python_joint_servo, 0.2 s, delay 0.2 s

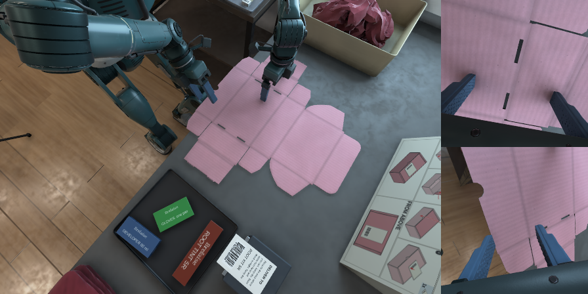R joints 117 8 -126 128 -117 64 37, 374 -32 50, 50 0 -87, 87 1 50, 60. L joints 94 31 -109 86 94 -73 55, 512 154 15, 1 0 -100, -1 100 0, 109. Torso joints 320. Base. Camera 665 -313 652, -24 27 -93, 80 60 -3
right.servo_j([2.040, 0.133, -2.204, 2.235, -2.043, 1.113, 0.647])
right.gripper.move(0.060)
left.servo_j([1.641, 0.545, -1.908, 1.503, 1.649, -1.271, 0.952])
left.gripper.move(0.109)
torso.move(0.320)
base.move(0.000, 0.000, 0.000)

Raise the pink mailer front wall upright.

right.servo_j([2.031, 0.128, -2.204, 2.227, -2.045, 1.113, 0.650])
left.servo_j([1.628, 0.539, -1.915, 1.494, 1.643, -1.260, 0.950])
left.gripper.move(0.110)
